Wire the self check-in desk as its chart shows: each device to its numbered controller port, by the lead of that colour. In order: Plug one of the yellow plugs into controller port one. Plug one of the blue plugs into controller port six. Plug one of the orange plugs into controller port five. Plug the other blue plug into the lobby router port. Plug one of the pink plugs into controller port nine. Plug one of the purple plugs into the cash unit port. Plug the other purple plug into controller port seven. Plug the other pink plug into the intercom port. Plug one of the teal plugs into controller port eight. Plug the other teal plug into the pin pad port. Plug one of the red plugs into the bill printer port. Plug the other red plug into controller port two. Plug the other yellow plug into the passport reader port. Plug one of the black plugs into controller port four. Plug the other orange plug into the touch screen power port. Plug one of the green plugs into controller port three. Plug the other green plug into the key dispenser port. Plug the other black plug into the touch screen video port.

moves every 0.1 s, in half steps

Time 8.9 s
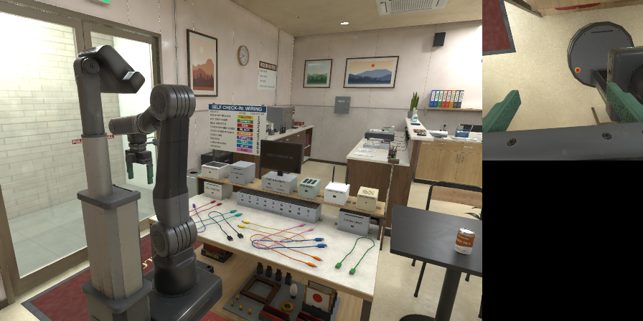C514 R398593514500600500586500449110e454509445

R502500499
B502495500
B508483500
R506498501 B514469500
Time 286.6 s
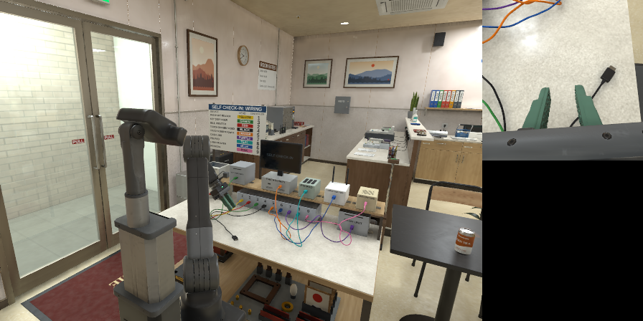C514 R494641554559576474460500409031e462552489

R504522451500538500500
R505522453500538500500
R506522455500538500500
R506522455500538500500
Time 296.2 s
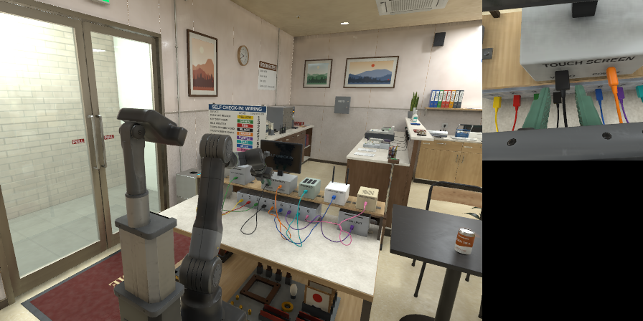C514 R538618593532576556587500451031e481549482

R460472428500500500507
R457480423
R456486421500500500512
R455492420
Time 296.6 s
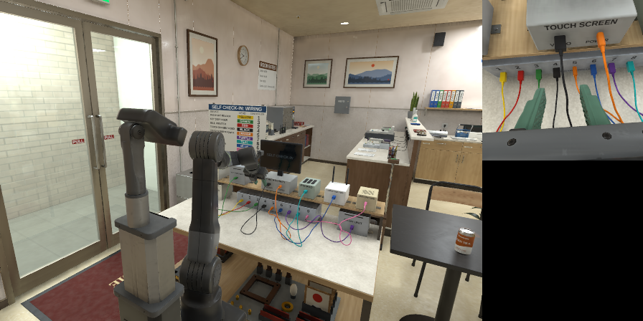C514 R528615576532576557587500451043e475544464

R458496425497500499503
R467498440
R476500459
R487502478
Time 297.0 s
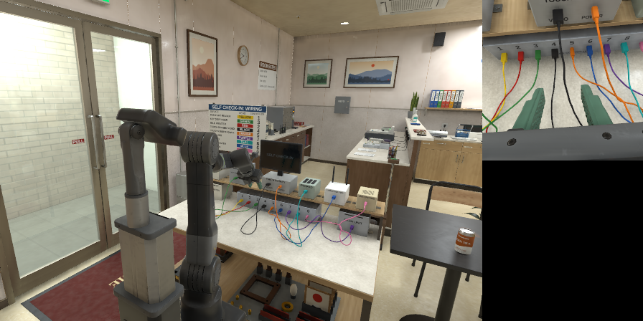C514 R522614565532576556587499451046e472543451

hold
hold
hold
hold
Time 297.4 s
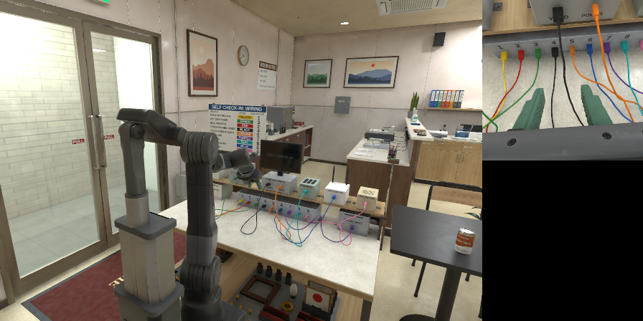C514 R522615564532577556587499451046e472543450

hold
hold
hold
hold
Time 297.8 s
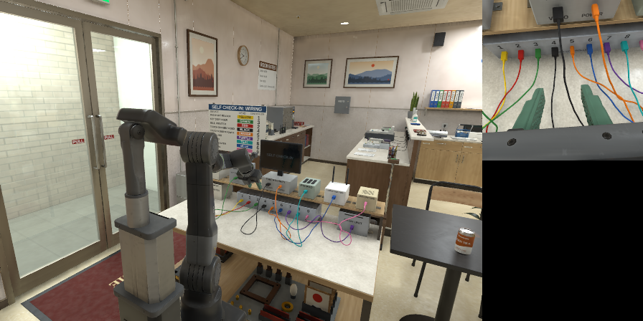C514 R522615564532577556587499451046e472543450

hold
hold
hold
hold
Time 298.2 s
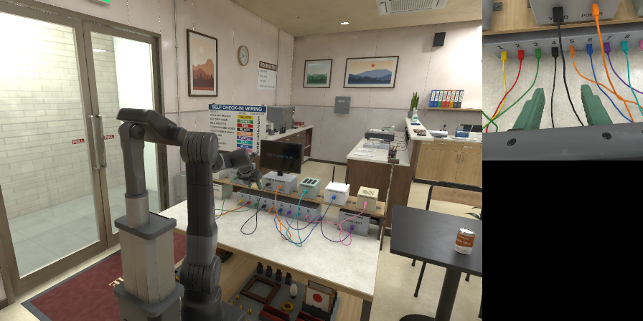C514 R522615564532577556587499451046e472543450

done
